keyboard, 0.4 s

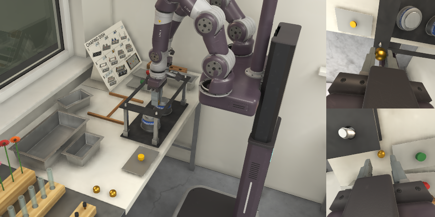R 26 977 1786, -8 98 -20, -92 1 39, 45. L 5 838 1318, 0 100 0, 40 0 92, 27. Base. Camera 1861, 2 55 83, 100 -4 0

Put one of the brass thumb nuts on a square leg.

L> d1 f21 s1 x6
